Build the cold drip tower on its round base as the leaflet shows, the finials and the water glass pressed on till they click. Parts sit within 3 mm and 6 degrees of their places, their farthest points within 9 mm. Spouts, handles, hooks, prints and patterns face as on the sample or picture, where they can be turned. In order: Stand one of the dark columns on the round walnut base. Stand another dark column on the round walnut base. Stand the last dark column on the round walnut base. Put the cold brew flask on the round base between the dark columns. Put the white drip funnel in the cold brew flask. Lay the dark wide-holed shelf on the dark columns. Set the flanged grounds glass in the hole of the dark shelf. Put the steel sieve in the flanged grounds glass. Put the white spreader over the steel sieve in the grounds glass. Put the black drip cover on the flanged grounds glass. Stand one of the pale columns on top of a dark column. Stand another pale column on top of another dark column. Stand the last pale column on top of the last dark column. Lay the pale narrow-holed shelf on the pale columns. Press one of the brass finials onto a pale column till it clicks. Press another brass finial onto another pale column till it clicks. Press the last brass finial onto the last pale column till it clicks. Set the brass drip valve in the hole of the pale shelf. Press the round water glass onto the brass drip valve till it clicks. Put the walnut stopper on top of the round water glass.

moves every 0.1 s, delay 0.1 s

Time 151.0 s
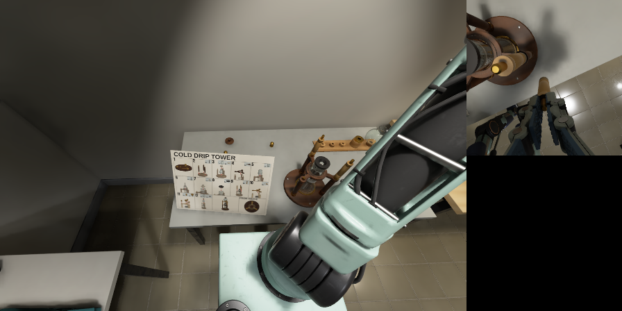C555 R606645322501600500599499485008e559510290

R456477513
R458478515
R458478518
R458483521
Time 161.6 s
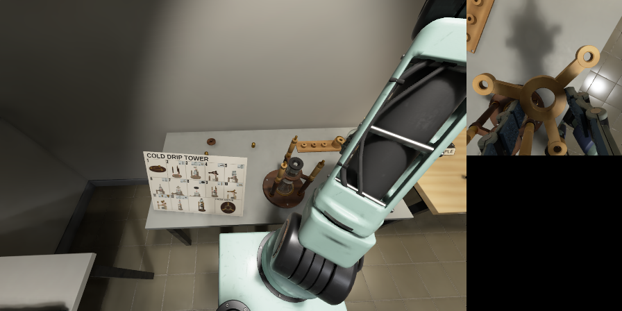C555 R604634344501600501568500427061e551510297

R450484503499506500500
R448494503499506500500
R446499503500506501500
R447503503500506501500
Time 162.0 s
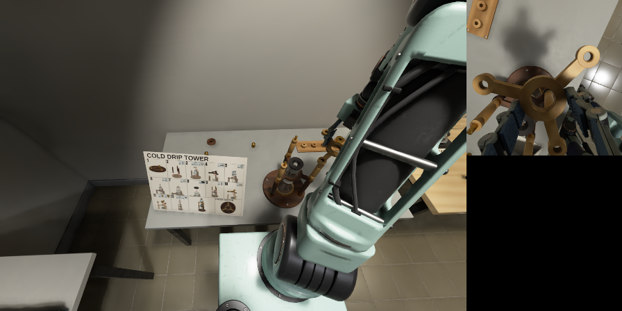C555 R583626345501600500561500421061e540504288

R449505503500506501500
R459506503500505501500
R472505502500503501500
R486503501
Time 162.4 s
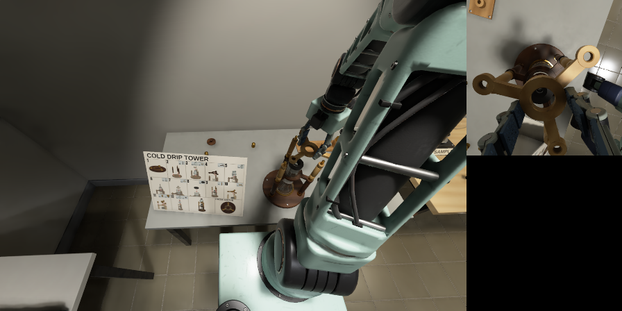C555 R562628346501600500554500416061e533502284

hold
hold
hold
hold
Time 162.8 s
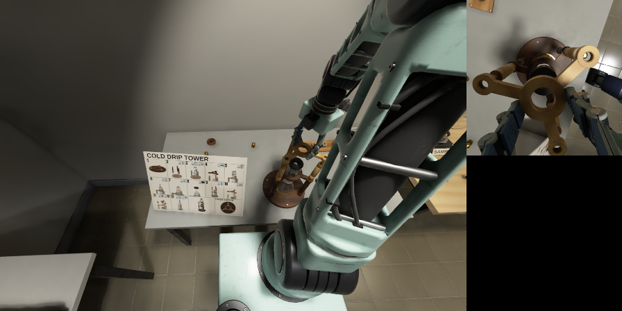C555 R558629347500600500553500415061e533502284

hold
hold
R501500500
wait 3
R500501500
R500503500
